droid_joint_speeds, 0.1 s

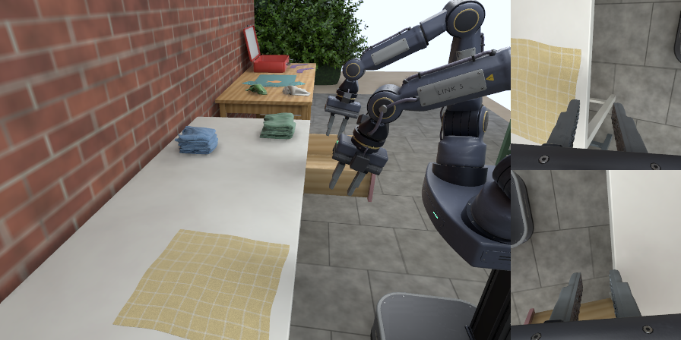R joints -58 33 -65 103 19 50 -103, 478 -174 1031, 21 7 -97, 98 0 21, 30. L joints 17 12 22 107 -27 48 -75, 470 235 1050, 31 -8 -95, -95 2 -31, 35. Torso joints 530. Base. Camera 536 953 1457, 18 -87 -46, -98 -18 -3

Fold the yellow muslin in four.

[0.01, 0.02, 0.01, -0.02, 0.01, 0.01, 0.01, 0.73, 0.01, 0.01, 0.00, -0.01, 0.01, 0.00, -0.02, 0.68, 0.000, 0.250, 0.180, -0.01]
